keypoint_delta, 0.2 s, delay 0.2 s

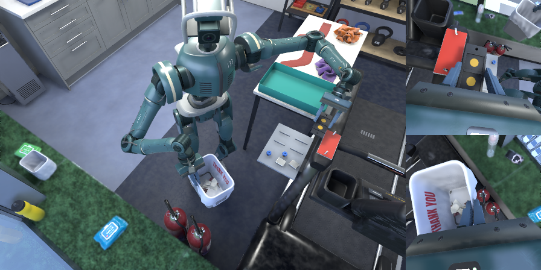R -43 965 395, 25 88 -40, -85 0 -53, 5. L 509 841 617, -38 75 -55, -83 -1 56, 53. Base. Camera 1990, -1 83 55, 100 2 0

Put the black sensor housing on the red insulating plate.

R500499500497501498504501503 L552497466506501495497500502 B500500500
